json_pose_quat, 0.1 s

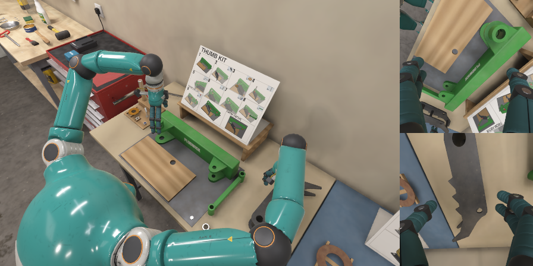R 537 -405 145, -4 -14 -99, 22 97 -15, 96, tips 0 -57 145, 12 56 146, -12 56 147. L 424 103 262, 0 0 -100, 83 56 0, 126, tips 0 75 145, 12 -74 147, -12 -74 147. Base. Camera 61 -446 900, 48 45 -75, 68 -73 0
{"right": {"position": [0.537, -0.405, 0.145], "rotation": [0.013, -0.110, -0.991, 0.072], "gripper": 0.096, "thumb": [0.000, -0.057, 0.145], "index": [0.012, 0.056, 0.146], "middle": [-0.012, 0.056, 0.147]}, "left": {"position": [0.424, 0.103, 0.262], "rotation": [0.001, 0.467, 0.884, 0.001], "gripper": 0.126, "thumb": [0.000, 0.075, 0.145], "index": [0.012, -0.074, 0.147], "middle": [-0.012, -0.074, 0.147]}, "base": [0.000, 0.000, 0.000]}

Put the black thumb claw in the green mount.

{"right": {"position": [0.534, -0.412, 0.140], "rotation": [0.004, -0.106, -0.994, 0.011]}, "left": {"position": [0.424, 0.103, 0.263]}}
